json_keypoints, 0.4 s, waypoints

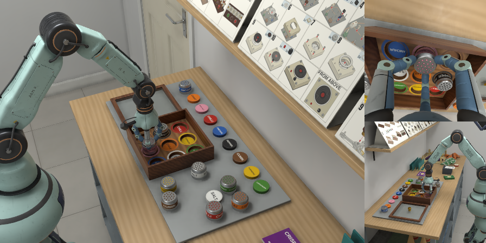R 460 45 942, 0 2 -100, 33 94 2, 43, tips 0 -30 146, 25 15 146, -26 15 146. Base. Camera 123 -1206 2052, 28 73 -62, 92 -39 -5
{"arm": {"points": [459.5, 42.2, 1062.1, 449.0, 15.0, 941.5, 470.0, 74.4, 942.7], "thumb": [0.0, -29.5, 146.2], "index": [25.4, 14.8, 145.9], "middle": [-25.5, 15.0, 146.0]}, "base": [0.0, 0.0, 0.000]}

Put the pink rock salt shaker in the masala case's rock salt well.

{"arm": {"points": [459.4, 42.1, 1049.5, 451.6, 22.0, 929.0, 467.7, 67.4, 930.0], "thumb": [0.0, -15.7, 141.2], "index": [7.5, 5.0, 138.7], "middle": [-6.8, 4.2, 138.0]}, "base": [0.0, -0.3, 0.000]}
